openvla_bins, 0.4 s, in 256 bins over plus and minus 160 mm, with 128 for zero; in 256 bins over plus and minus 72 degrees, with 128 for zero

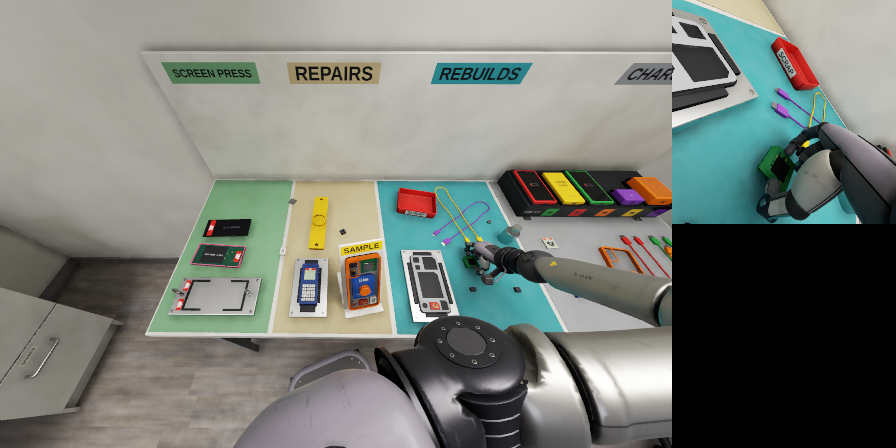R 407 115 678, 0 58 82, -13 -81 57, 21, tips 14 16 91, 14 62 91, 5 37 55, -8 34 50. Base. Head -21 55. Camera 628, 0 -57 -82

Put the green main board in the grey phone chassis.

125 116 112 128 119 115 19 128 128 128 128 128 128 128 129 127 128 129 127 128 128 128 128 128
